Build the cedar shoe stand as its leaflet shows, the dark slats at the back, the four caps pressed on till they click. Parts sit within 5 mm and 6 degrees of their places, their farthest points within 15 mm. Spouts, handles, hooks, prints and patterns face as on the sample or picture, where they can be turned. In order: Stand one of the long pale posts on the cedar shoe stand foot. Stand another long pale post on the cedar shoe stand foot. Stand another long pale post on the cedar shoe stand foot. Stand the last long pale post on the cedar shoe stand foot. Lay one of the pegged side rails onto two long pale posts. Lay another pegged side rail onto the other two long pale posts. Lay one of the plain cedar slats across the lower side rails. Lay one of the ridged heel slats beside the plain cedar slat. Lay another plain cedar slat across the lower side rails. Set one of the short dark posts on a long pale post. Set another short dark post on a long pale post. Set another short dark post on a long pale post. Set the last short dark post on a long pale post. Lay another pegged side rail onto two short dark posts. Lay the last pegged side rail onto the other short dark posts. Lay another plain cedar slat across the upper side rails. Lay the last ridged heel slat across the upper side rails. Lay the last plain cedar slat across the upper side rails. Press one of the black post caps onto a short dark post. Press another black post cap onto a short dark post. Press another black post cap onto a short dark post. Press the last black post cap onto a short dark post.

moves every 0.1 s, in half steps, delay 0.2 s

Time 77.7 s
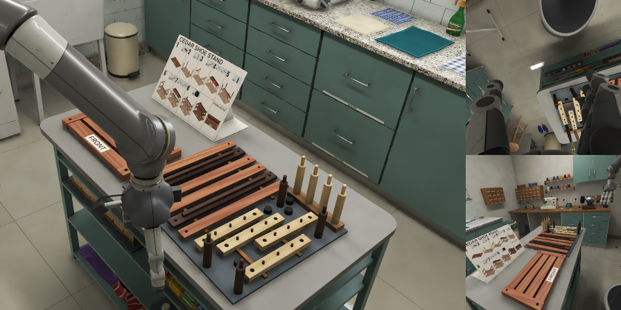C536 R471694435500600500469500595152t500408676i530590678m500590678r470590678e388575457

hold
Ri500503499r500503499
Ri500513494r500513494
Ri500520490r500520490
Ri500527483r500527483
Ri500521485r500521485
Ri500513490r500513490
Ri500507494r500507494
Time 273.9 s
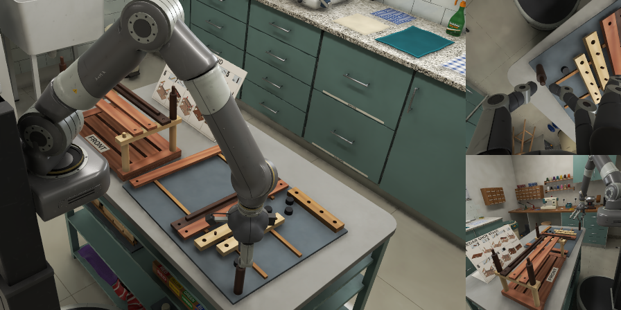C536 R524740477500599510494490599022t500476675i530622660m500522678r470625657e467592488

R500528500
R498520500
R500510498500502498500
hold
R500500500500500500500
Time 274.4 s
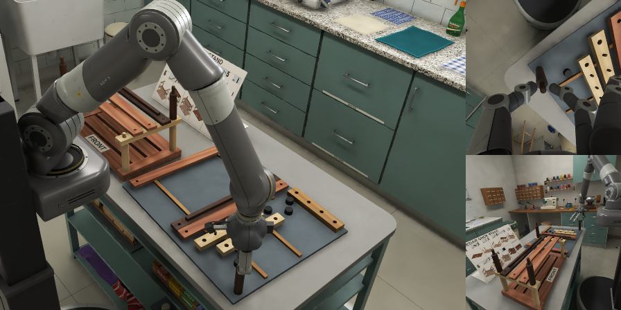C536 R524747477500599511495489599022t500476675i530622660m500522678r470625657e471596487

hold
Rt500503500i500503497m500497500
Rt500504500m500496500
Rm500496500
Rt500504500m500496500
Rt500504500m500496500
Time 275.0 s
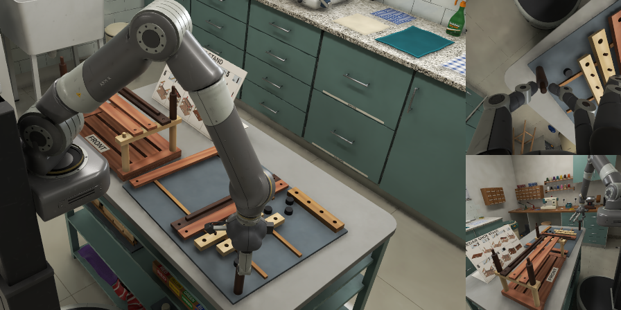C536 R524747477500599511495489599017t500478675i530621660m500519678r470625657e471596487

Rt500504500m500496500
Rt500504500m500496500
Rt500502499i500503497m500495498
Rt500511496i500500499m500482492r500494505
Rt500519491i500497503m500470484r500493506
R498498500t500522489i500494504m500468482r500492506
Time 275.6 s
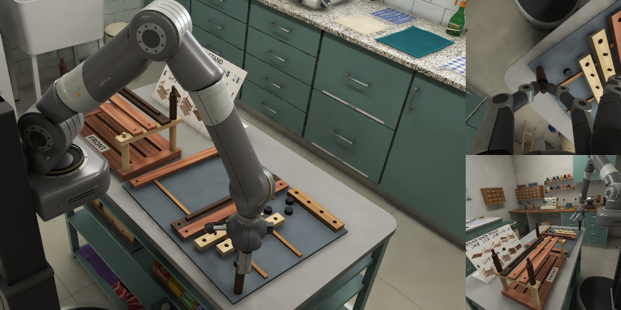C536 R524747477500599511495489599009t500483676i530621660m500515678r470625657e471596487

R498484501t500522489i500494504m500468482r500492506
R494470507500502500500i500493505r500492506
R480456526500512500500t500521490i500492505r500492505
R463450545500520500500i500492505r500492505
R449452562500528500500i500493504r500492505
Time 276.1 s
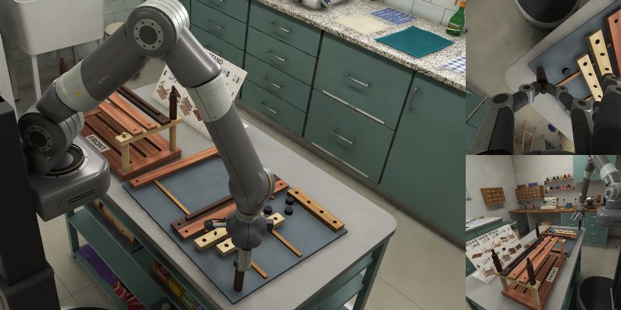C536 R523744477500599511496489599005t500484675i530612667m500513677r470613666e469594488

R438460574500532500500i500493504r500492505
R434464579500534500500i500494503r500492505
R436468580501536502500i500495502r500493503
R447468578501536502500
R461468579501534502500i500496502r500497501
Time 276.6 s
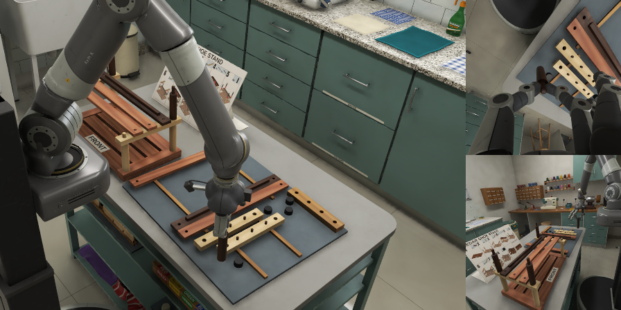C536 R507731497505599510526489596005t500484675i530600674m500513677r470600674e449579502

R476468585502534500500
R489470592500536500500
R490470596500536502500
R483468599501534502500
R473470598502532500500
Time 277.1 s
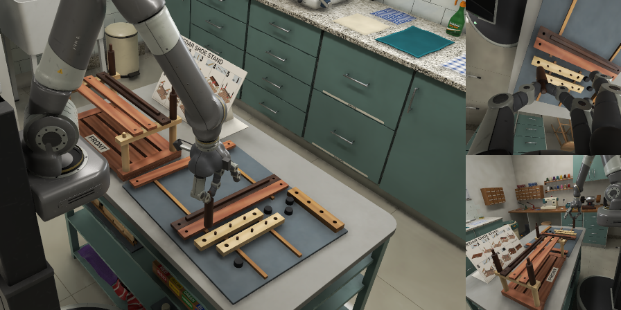C536 R500723518507599509554489584005t500484675i530595676m500513677r470596676e437574510

R465472597502532500500
R457474595502530500500
R452474592500528500500
R441476587500528500500
R435476584502528500500
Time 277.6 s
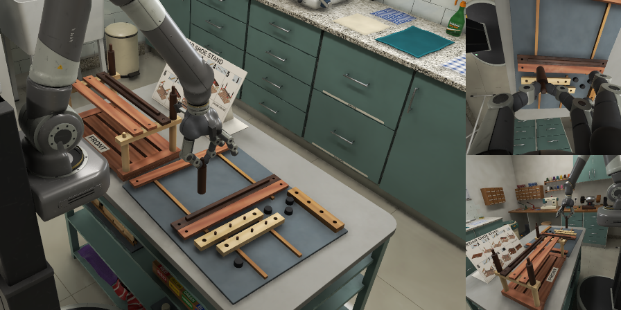C536 R492715545509599507577489563005t500484675i530595677m500513677r470596676e426572516

R429476576502528500500
R425476569502528500500
R418476563501528502500
R415474556501530502500
R409474549500530500500
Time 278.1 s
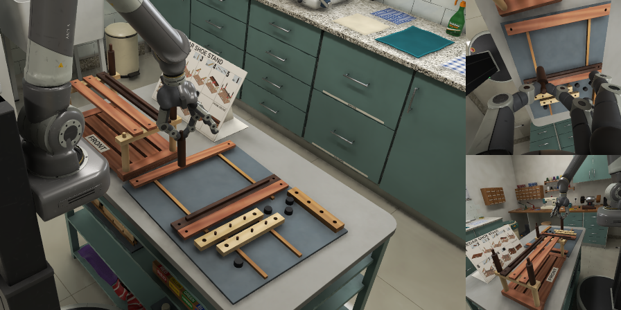C536 R474708568511599504591488541005t500484675i530595677m500513677r470596676e416570515

R405472539500532500500
R403472529502534500500
R406470525501534502500
R413470537500536502500
R424474554500536502500
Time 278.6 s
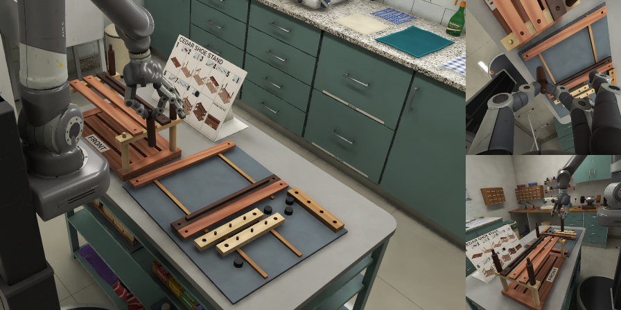C536 R445700581513599501599487508005t500484675i530595677m500513677r470596676e408569508

R436488565500532502500
R449500562501528502500
R468516540501518502500
R488524518502508500500
R497516505502502500500
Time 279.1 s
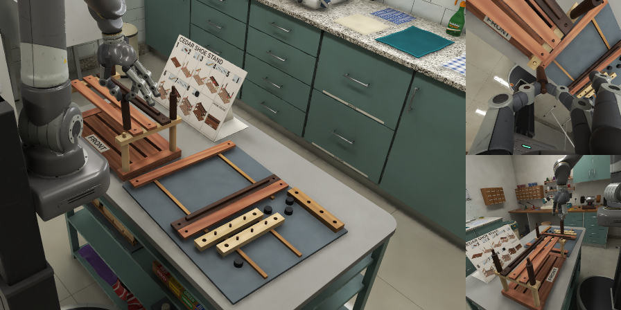C536 R428696594512599497597488480005t500484675i530595677m500513677r470596676e408570516

hold
R500500498
hold
hold
hold
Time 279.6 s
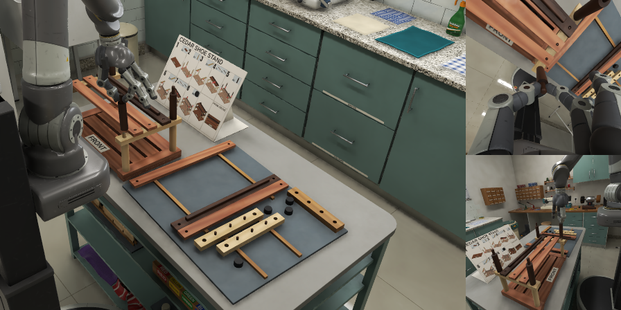C536 R426699597511599497597488477005t500484675i530595677m500513677r470596676e408570520

R499506498
R499512498
R497514497
R497514497
R499512498
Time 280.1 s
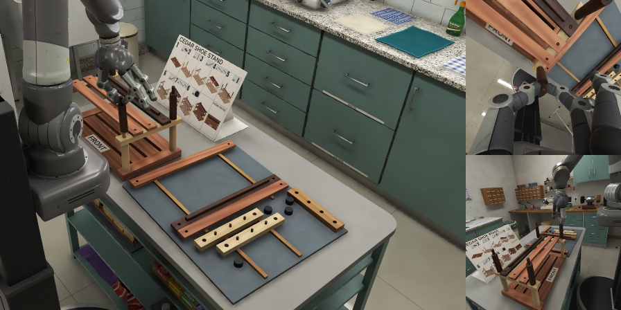C536 R426701596511599498597488477005t500484675i530595677m500513677r470596676e408570521

R500510500
R500508500
R500508500
hold
hold
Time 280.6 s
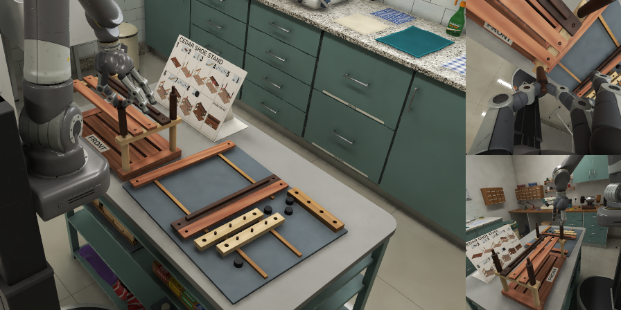C536 R426704596511599498597488477005t500484675i530595677m500513677r470596676e409571523

R500506500
hold
R500506498
R504512499499500504500
R507518497499500506500
R505524497
R503530497499500504500e497506520
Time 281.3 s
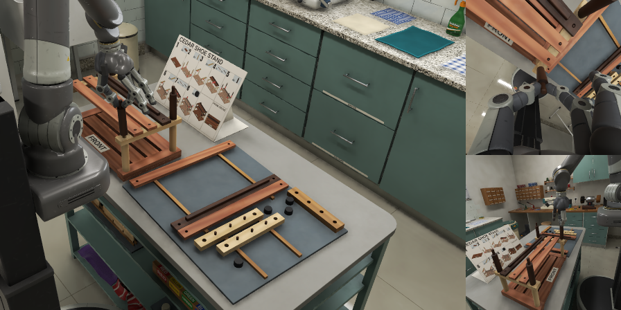C536 R426704596510599498597490477005t500484674i530595677m500513677r470596676e409571524

R500530498e497506522
R500526500e502506519
R500524498
hold
hold
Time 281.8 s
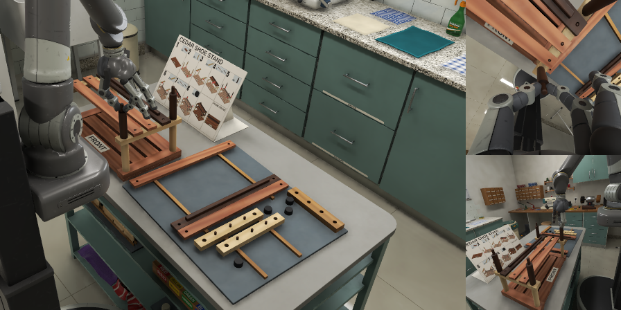C536 R426708596508600498597492477005t500485674i530595677m500513676r470596676e409572526

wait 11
R500510498t500514494m500476490r500499500
R500502498t500504499m500492498r500499500
R500500498t500499500m500501500r500501500
R500498498t500498500m500502500r500501500
R500486500t500497499m500502499
